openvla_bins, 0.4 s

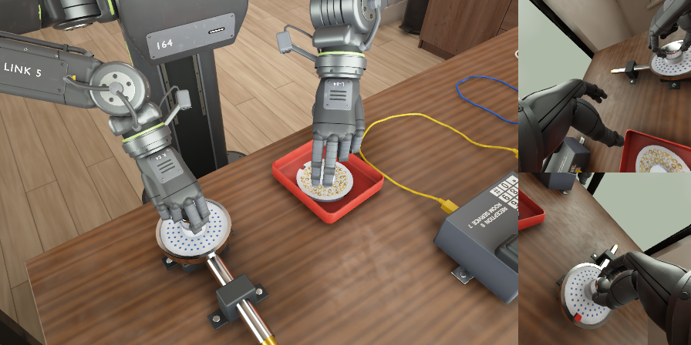R -102 63 573, 4 69 72, 60 56 -57, 24, tips 13 21 104, 20 57 105, 5 57 105, -9 36 47, -18 35 43. L 90 -19 549, 4 69 72, 14 -72 68, 70, tips 12 3 105, 20 -80 106, 5 -80 106, -8 -34 56, -18 -33 50. Camera 538, -4 -69 -72

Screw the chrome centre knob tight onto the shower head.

117 136 120 127 127 129 86 126 115 131 129 136 129 128 136 130 128 128 128 128 128 128 129 128 128 128 128 128 222 128 128 128 128 128 128 128 128 128 128 128 128 128 128 128
